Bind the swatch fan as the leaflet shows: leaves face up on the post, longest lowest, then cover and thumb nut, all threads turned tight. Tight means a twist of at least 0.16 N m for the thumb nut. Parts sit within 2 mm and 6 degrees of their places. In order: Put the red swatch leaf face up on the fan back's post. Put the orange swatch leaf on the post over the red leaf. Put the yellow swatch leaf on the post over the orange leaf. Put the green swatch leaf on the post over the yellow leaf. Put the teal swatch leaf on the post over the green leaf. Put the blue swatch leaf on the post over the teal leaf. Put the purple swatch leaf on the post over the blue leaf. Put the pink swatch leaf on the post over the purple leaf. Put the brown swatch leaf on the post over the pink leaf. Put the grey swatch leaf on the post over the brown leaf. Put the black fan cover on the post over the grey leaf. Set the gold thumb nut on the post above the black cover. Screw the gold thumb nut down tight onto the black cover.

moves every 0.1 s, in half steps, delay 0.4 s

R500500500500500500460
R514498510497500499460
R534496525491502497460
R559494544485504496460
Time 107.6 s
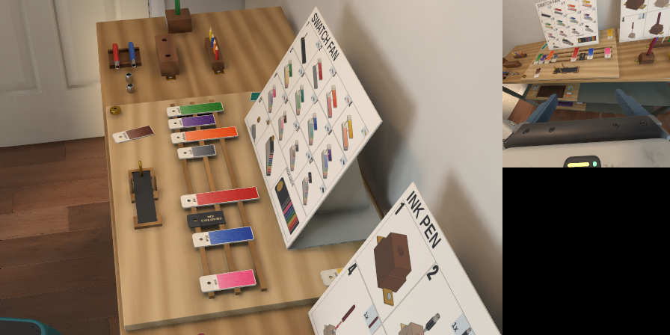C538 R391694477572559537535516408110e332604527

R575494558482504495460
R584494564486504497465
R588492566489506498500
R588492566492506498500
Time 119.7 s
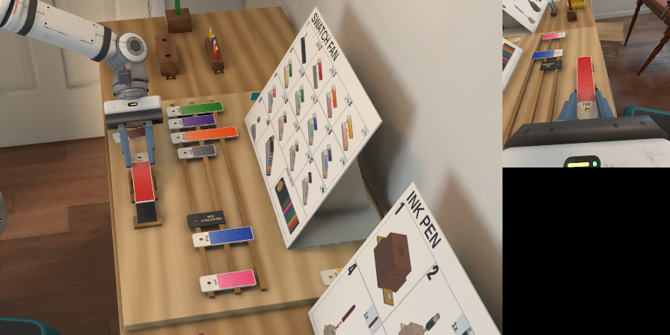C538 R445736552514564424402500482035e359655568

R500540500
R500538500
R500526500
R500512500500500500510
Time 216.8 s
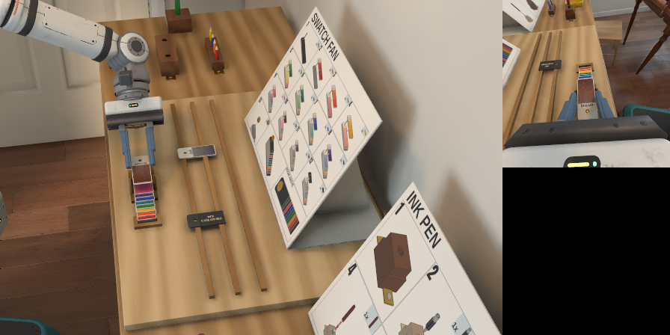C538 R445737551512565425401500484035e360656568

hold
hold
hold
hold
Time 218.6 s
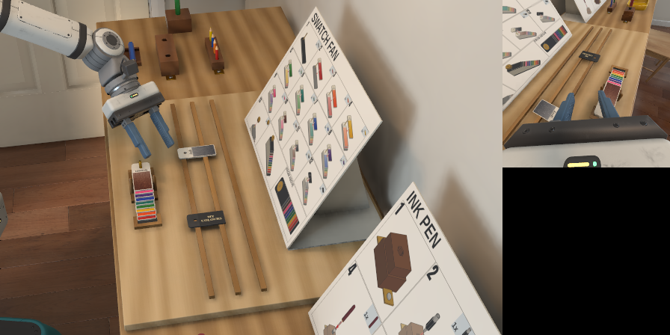C538 R454733560551564442425499434045e349652565

R521500524501458497500
R523498523499460498500
R522498521499460498500
R522500521499460496500
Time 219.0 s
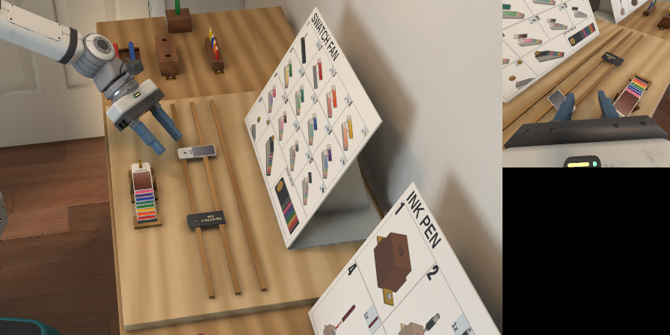C538 R460733564566563459448500415045e344651562

R522500521499458496500
R521504524501458497500
R521508524501460497500
R522514521500462500500
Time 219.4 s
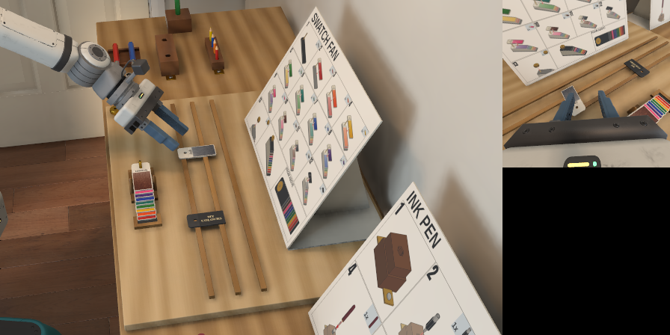C538 R464733569576562480474500403045e342650560

R518524516499468503500
R512530511499476506500
R507526507
R502518503499496503500
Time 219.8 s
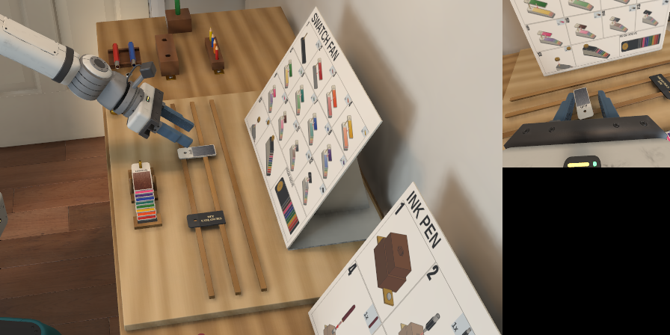C538 R469735574580561503503500400045e343651559

R501510502
R500506500
R500500500500500500500
hold
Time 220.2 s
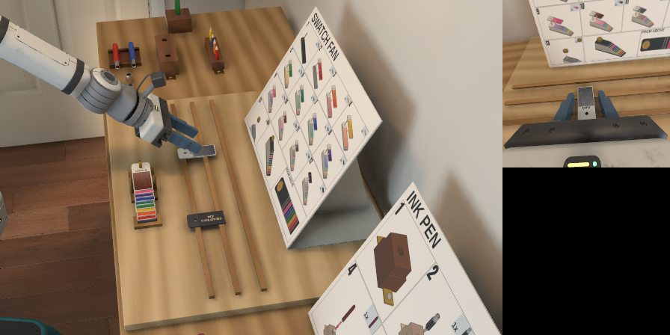C538 R472740576576563514517500402045e349652559

hold
R500500500
R500502500
R498508501499500503500
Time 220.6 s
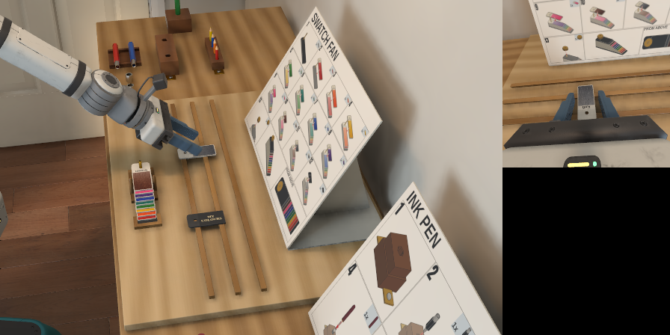C538 R472741576576564514518500402045e350652559

R498516501
R499520503501500504500
R501522502501500504500
R500516500499500503500
R500510500
hold
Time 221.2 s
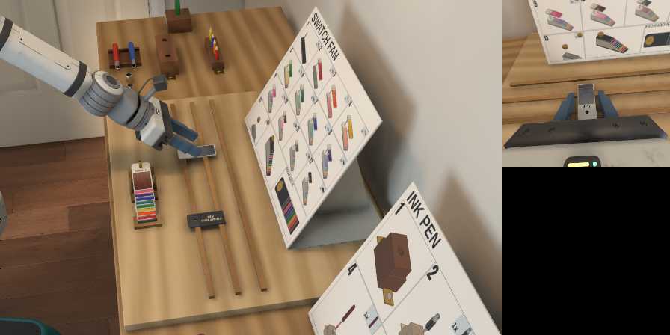C538 R471743577575565514518500402045e352653559

R500502500
R500500500500500500500
R500500500500500500480
R500500500
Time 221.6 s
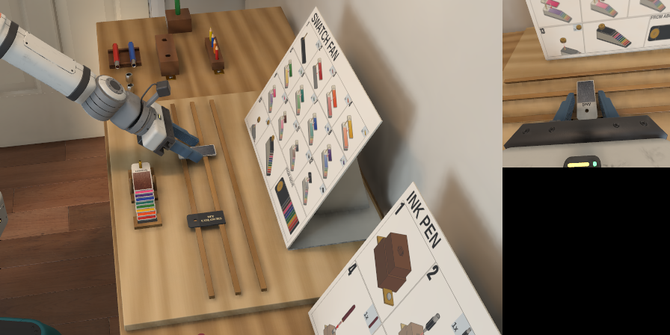C538 R471746577574566514518500402045e353653559

hold
hold
hold
hold
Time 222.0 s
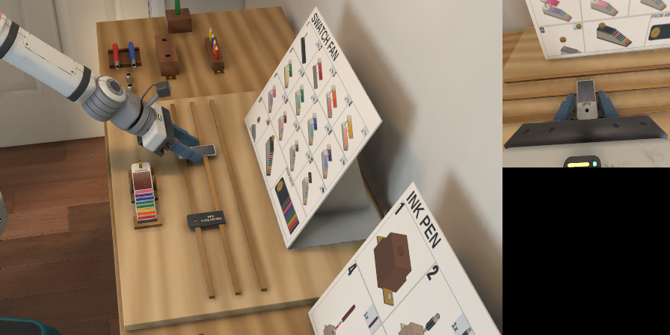C538 R471746577574566514518500402045e353653559

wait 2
R500482500501500497500
R497462499501502494500
R490444492502514492500
R484440484502526492500
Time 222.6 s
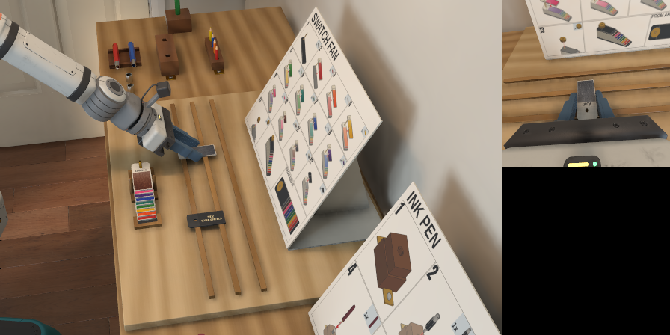C538 R471746577574566514518500402035e354653559

R481454479499534496500
R478476479499538503500
R478492479502540506500
R478498479502540506500
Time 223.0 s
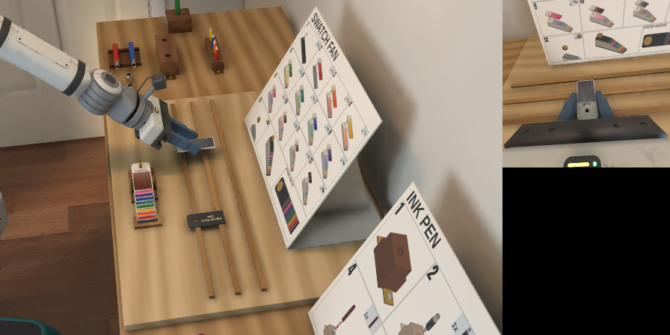C538 R471740576577563511514500401035e349652559

R480500477501540504500
R480502477501540504500
R477500477501540504500
R477500477499540503500
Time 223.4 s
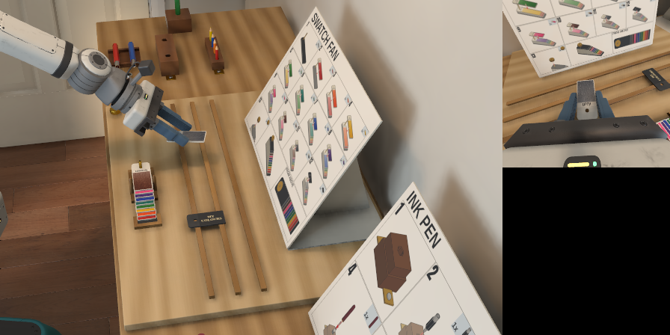C538 R466733571577563488484501401035e342650560

R477502477501540502500
R477502477501540502500
R477500477501542502500
R477500477500540500500
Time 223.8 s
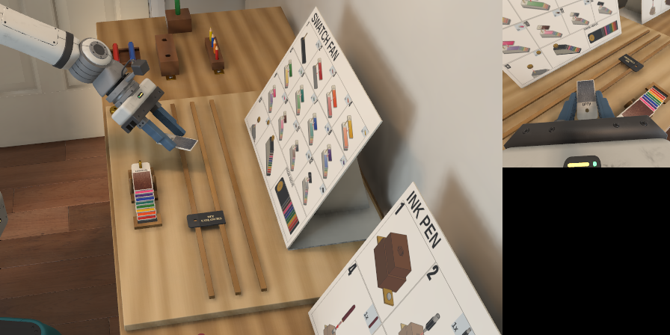C538 R461733567568565468457500410035e343651561

R478500479500540500500
R477500477501540502500
R477502477499540503500
R475502478498540501500
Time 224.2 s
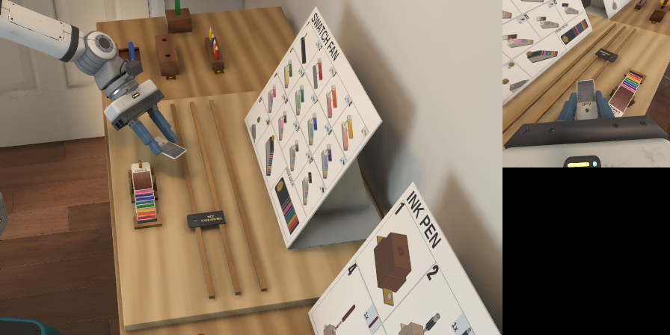C538 R456733562556566449433500426035e346651564

R475500478500540500500
R477500480500540500500
R478500479500536500500
R482502484500532500500
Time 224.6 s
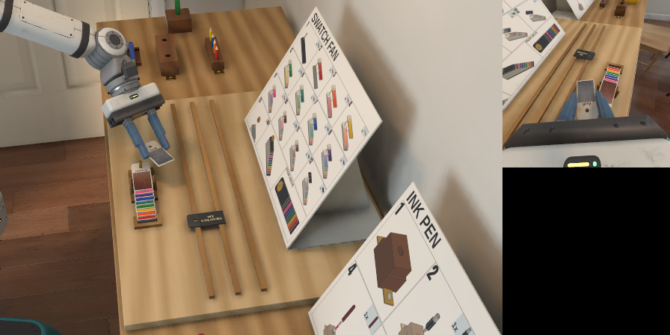C538 R451733557539566436414500448035e351653566

R487504487500524500500
R492506491500514500500
R497508495500506500500
R498508497
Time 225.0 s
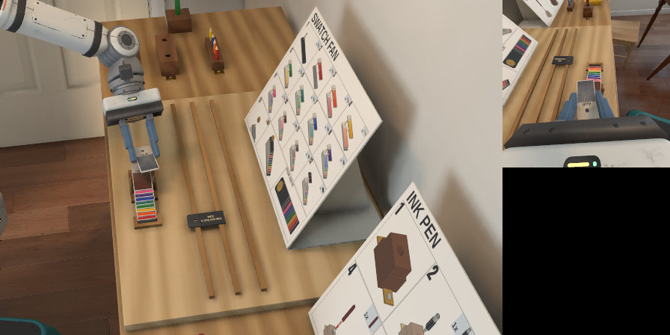C538 R446733553520566428404500473035e356654567

R500508500
hold
R500502500
hold
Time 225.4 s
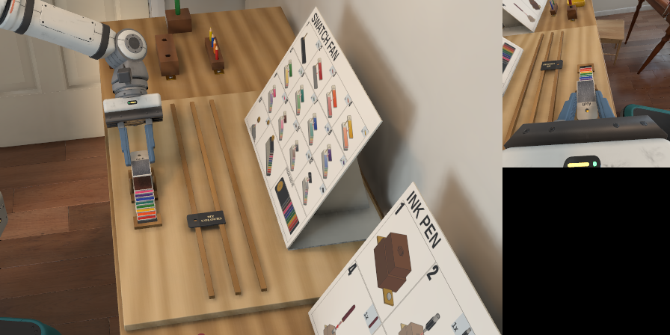C538 R445735551514566426402500482035e358655567

hold
hold
hold
R500502500
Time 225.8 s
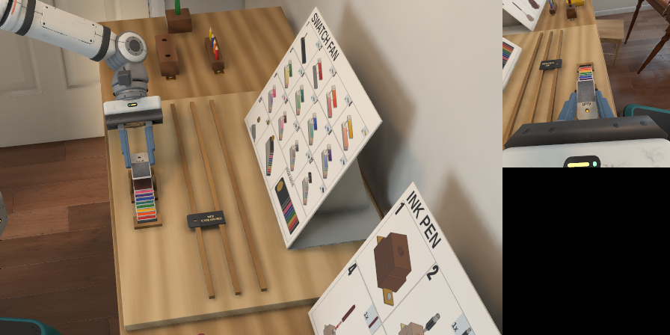C538 R445736551514566426402500482035e358655567

R500506500
R502510499
R500516500
R500520500
R500516500
R500508500500500500510
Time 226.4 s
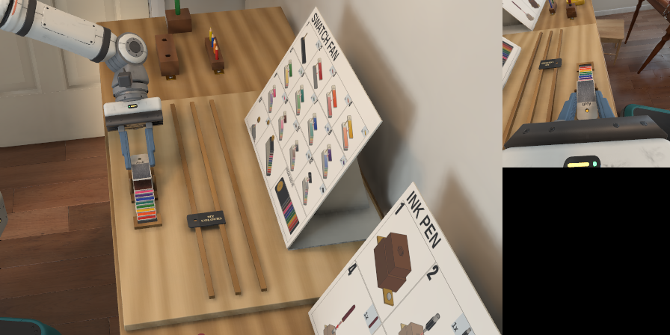C538 R445737551514566426402500482035e359655568

hold
hold
hold
hold
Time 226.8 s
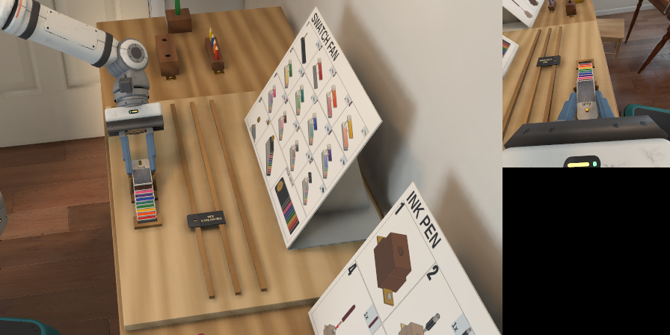C538 R445740551514566426402500482035e360656568

hold
hold
R502476499500498500500
R505456494498492501500
R515458487497480499500
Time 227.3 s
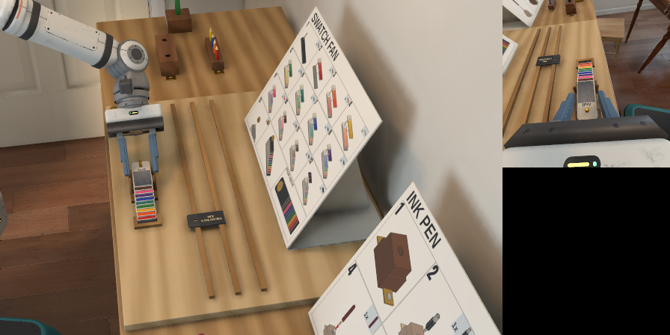C538 R445740551514566426402500482045e360656568

R527476479499468498500
R532490476499460498500
R531496474497458499500
R530498477497458499500
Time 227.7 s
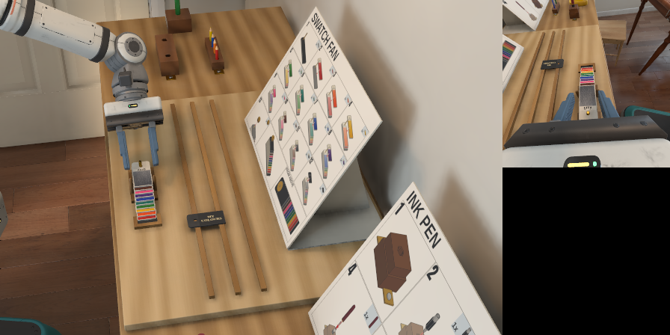C538 R446734550519565427403500475045e357655566

R532498476499460498500
R530498477499460498500
R531500479498458497500
R530500477498458497500
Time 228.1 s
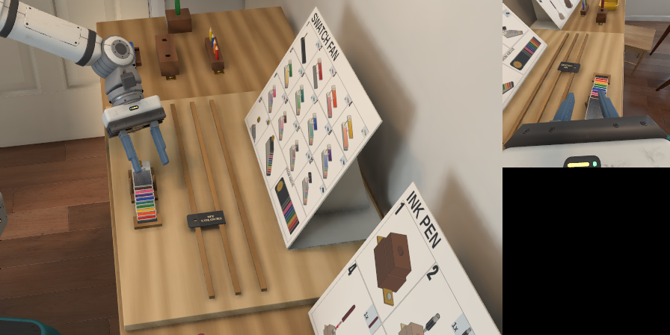C538 R453733545539565434414500449045e350652562

R530498477498460497500
R530498477498460497500
R530498477498460497500
R529498475498458497500
